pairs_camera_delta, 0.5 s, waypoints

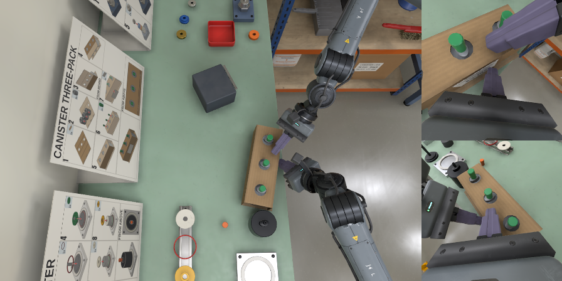R 200 28 912, -48 75 45, -78 -60 18, 0. L 227 76 949, -40 -24 89, 80 -56 21, 0. Base. Camera 954, 3 -32 -95

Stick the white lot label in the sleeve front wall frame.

R: position x=+4 y=-2 z=+0 rotation rx=+0.5 ry=+0.6 rz=+0.3 | L: position x=+25 y=+8 z=-14 grip=+15 | base forward=+0 left=+0 turn_left=+0.0
